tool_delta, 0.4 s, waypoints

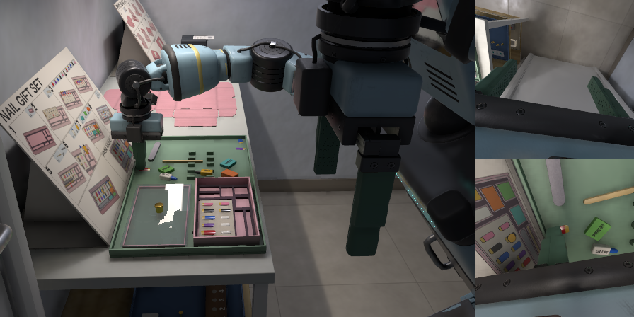R -222 514 952, -1 100 1, 100 1 0, 0. L 91 203 326, 0 100 0, 5 0 -100, 110. Base. Camera 536, 1 46 89, 100 -2 0

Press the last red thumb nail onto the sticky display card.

R500502502500500500501 L500500500 B500500500
